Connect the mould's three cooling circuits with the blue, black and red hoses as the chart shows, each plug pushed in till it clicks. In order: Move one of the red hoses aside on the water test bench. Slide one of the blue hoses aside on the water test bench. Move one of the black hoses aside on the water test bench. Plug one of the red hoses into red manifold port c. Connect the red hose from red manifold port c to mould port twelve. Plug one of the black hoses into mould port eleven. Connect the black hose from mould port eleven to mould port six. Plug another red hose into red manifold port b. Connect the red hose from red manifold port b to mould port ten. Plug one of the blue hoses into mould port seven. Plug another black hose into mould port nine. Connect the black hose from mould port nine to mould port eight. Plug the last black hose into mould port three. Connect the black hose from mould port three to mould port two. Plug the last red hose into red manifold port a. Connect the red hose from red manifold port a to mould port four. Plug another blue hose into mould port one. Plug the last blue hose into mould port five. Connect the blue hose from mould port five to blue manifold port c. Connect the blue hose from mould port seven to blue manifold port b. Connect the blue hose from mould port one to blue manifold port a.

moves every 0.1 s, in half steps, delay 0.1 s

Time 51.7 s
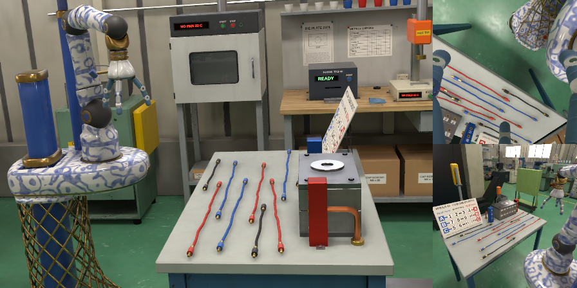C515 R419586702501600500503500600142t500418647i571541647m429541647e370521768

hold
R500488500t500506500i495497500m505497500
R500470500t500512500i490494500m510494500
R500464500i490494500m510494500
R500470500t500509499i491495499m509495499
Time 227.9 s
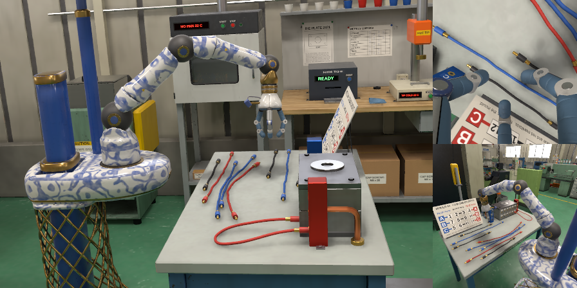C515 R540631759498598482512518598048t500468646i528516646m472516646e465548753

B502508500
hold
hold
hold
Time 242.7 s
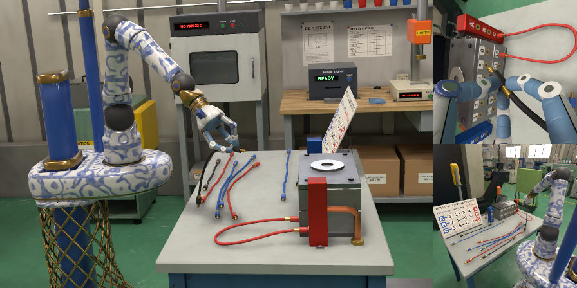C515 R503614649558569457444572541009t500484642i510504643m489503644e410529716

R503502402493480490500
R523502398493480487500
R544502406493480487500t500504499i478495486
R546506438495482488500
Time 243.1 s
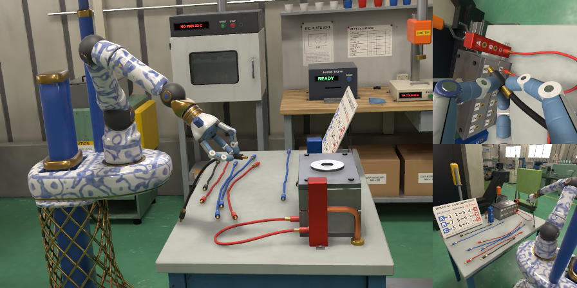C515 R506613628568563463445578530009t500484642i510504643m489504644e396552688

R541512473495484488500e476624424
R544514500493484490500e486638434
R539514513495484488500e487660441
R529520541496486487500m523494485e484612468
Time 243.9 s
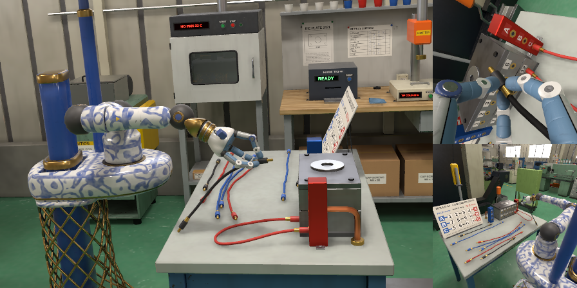C515 R521621640585548479453588511009t500484642i510504643m489504644e389591671

R523592536499482490500
R519602515500488494500
R518602502500494497500t500503498e527536494
R517596501e531514496
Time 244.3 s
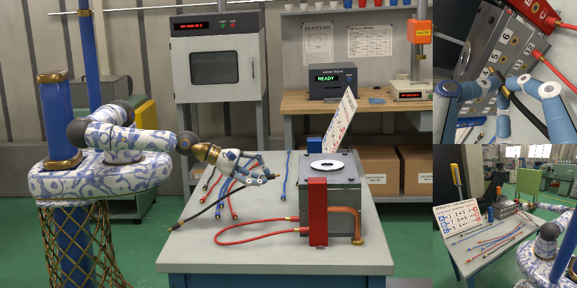C515 R526641646590543488458590506009t500484642i510504643m489504644e392603669

R514584498t500503499e531516496
R516570496m523495485
R517556498e528526498
R517540498e531512498
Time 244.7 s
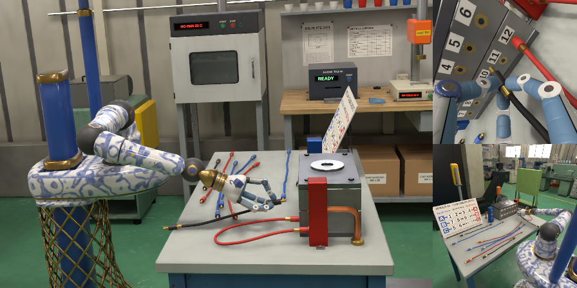C515 R530659646590542488458591505010t500483642i510503643m489504643e399607669

R517524498e524506500
Rt500511495i479491487m521490487
hold
hold
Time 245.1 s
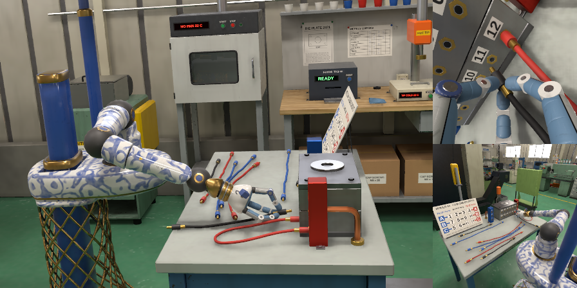C515 R533664645590542488458591505009t500484642i510503643m489503644e402608669

R501500499i478491486m523490486
hold
R503500500500500503500
R504500499503500506500t500511495i477491486m523490485
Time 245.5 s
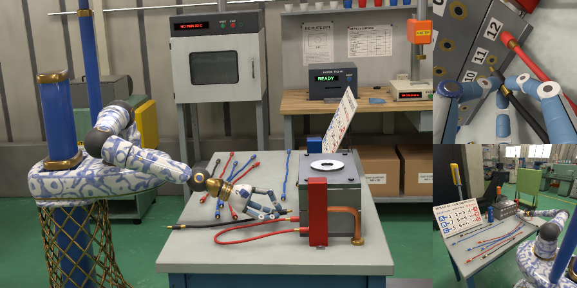C515 R533664645590543488458590505009t500485643i511502644m489503645e403607669

R507500496502500509500
R510498496501500510500i477490485
R511500498501500513500m524490484
R510498496501500513500t500511494
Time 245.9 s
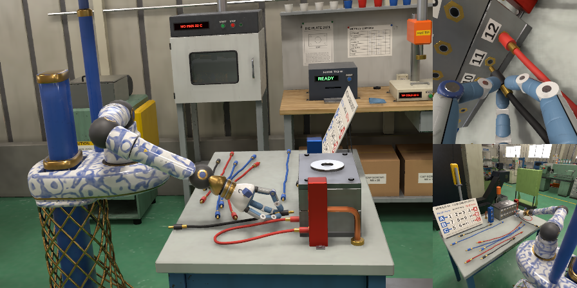C515 R534664645587548489452587507008t500485643i510502645m489503645e411595670

R509496495502500511500
R507494493501500510500
R506496495500500508500
R504498499
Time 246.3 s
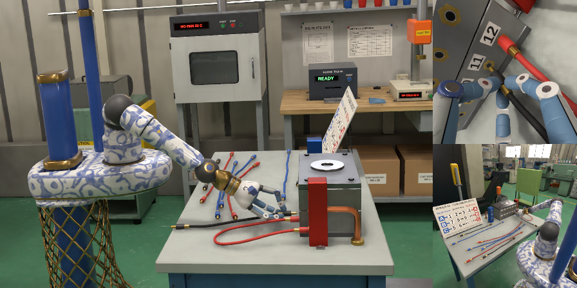C515 R536663644583555489446584507008t500485643i510502645m489503645e423581675

R507498499
R511498498
R513500499
R511500500
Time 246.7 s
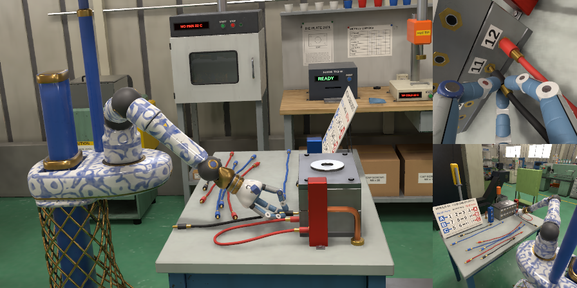C515 R538663643582556489444583507008t500485643i510502645m489503645e427580676

R513500499
R517500498
R516500499500500500500t500510495i477489484
hold
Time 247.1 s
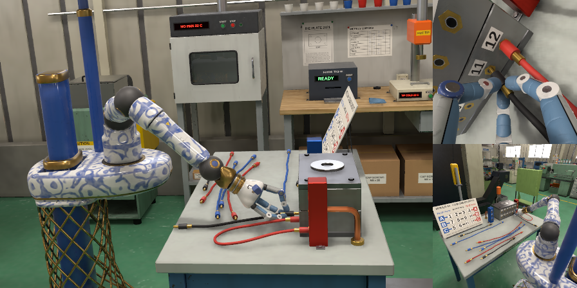C515 R538663643582556489444583508008t500487642i510504645m489504645e428579677

hold
R504502502
R496502504
R494502505
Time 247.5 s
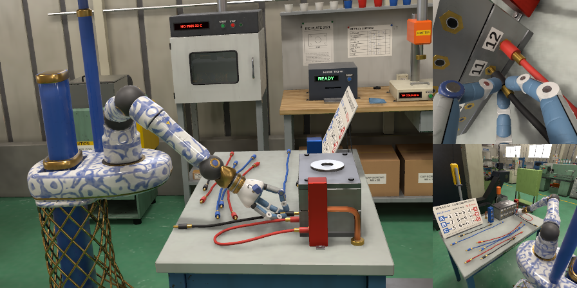C515 R538663643582557489444583507008t500486642i510503645m489503645e427579676

R498502507t500510495
R504500504
R506500500
R507500499
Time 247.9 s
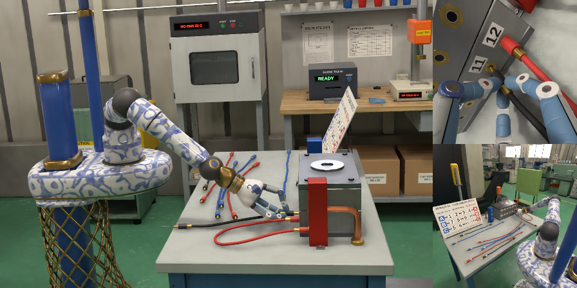C515 R538663644582556489444583507008t500486643i511502645m489503645e426580676

R508500500
R510500499
R510500499
hold
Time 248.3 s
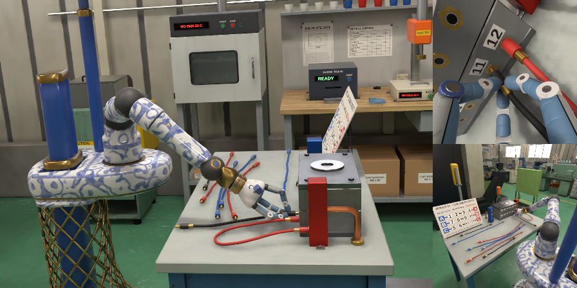C515 R539663644582556489444583508008t500486642i510503645m489503645e428580676

hold
R511500500t500512494i475489483m526488482
R516500499t500513493i473488481m527487480
R518500499
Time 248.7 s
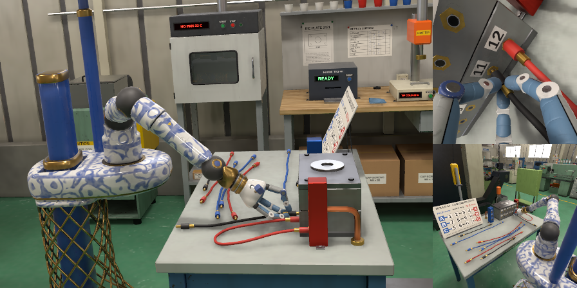C515 R541663644582556489444583508007t500487642i510503645m489504645e430580677

R517500498
R520502498
R523502498
R526502498
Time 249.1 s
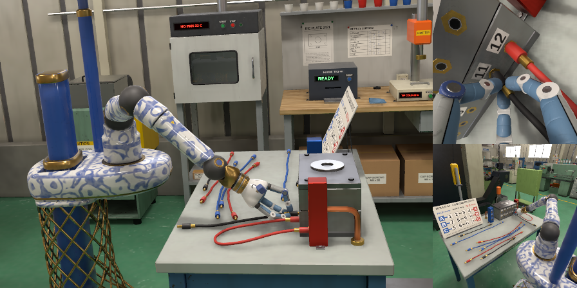C515 R541663643582557489444582507007t500488642i510504645m489505645e432579678

R528502498
hold
Rm528485480
R520504498
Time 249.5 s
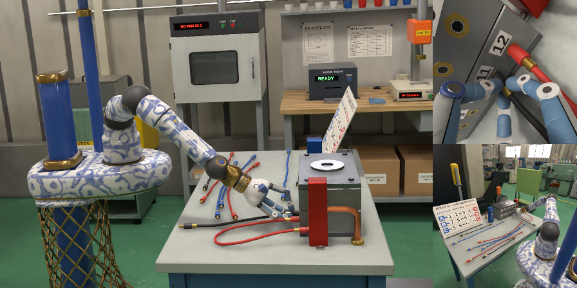C515 R543663643582557489444582507007t500488641i510504645m489505645e433579679

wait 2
R513504499t500506498i481490488m520490487
R506504500t500497502i497499497m505498497
R504504502t500491505i508506502m494505501
Rt500490505i510507502m492507502
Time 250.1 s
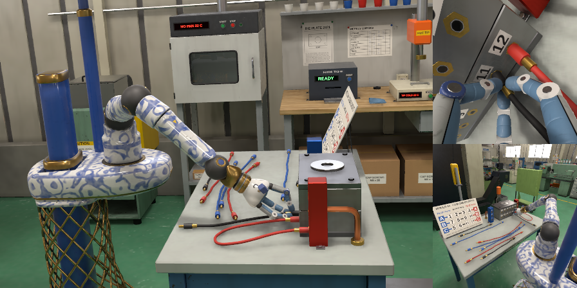C515 R542663643582556489444583507009t500487643i511505645m488505645e432579678

Rt500490504i510508502m491507502
R501500499t500496501i509507502m494504501
R490482498t500499500m498501500
R479462501t500499500i508506502m498501500
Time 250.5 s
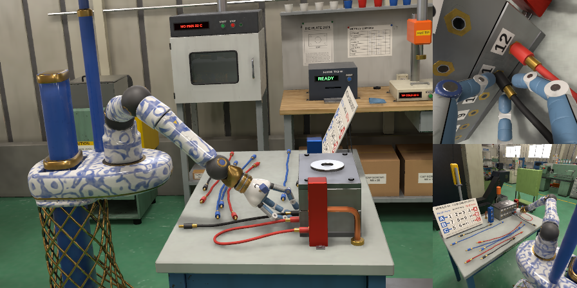C515 R543662644582556489444583507029t500477647i518510646m480512647e432578678

R464440511503504500500t500493500i513508501m494503500
R457428524507510502500t500491500m492504500
R458432528517524506500i504502500
R460440531526538511500i499499500
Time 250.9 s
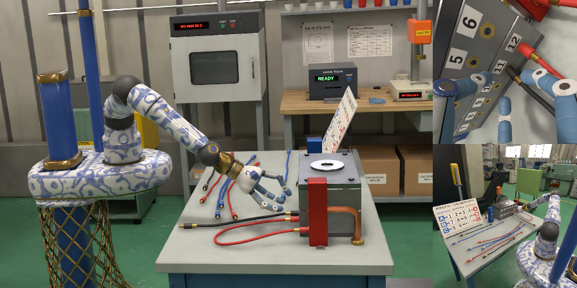C515 R535649646581558486444582514046t500470647i530518647m475515647e422564682

R463448531528546512500e466444528
R465452530526550511500e469454526
R468456527527552508500
R471458527525552507500e505440553
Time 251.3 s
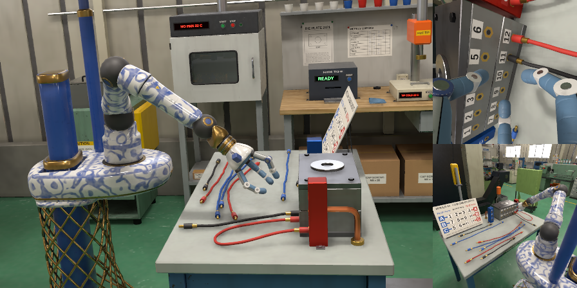C515 R527638652569567473450571549048t500468647i528516647m472516647e417552688

R472464531522552504500e512442557
R469472537521554502500e512452551
R470486541524554502500
R470494547525552501500
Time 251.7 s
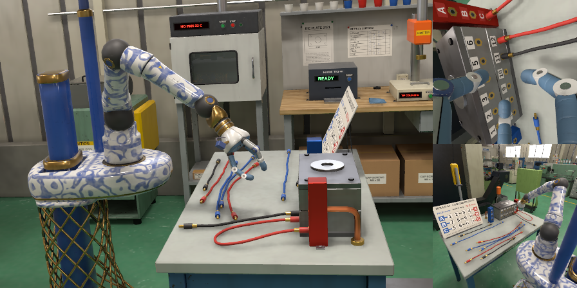C515 R520631659554574461473559576048t500468647i528516647m472516647e419542699

R473498547528550501500
R473498547533548500500
R473500544535548500500
R473500544534548501500
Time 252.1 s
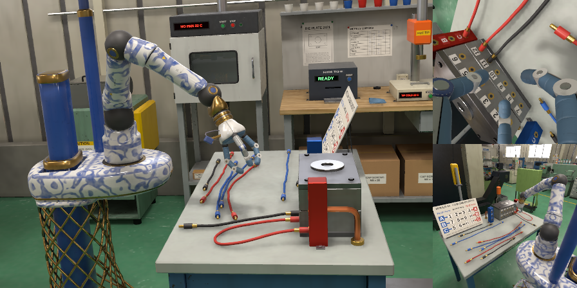C515 R514631669540583461505540591048t500468647i527516647m472516647e419537705

R473500544532548503500e498496504
R473500544531548504500e500498503
R473500544531552504500e504496507
R475498544528552504500e507494510
